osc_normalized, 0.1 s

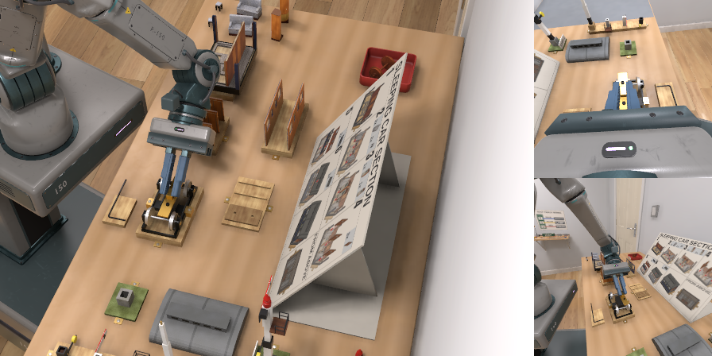R 457 -37 86, 26 -78 -57, -95 -32 0, 11. Camera 1103 -671 1190, -36 52 -77, 83 55 -1

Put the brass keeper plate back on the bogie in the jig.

[-0.020, 0.004, -0.026, 0.001, -0.004, 0.001, 1.00]
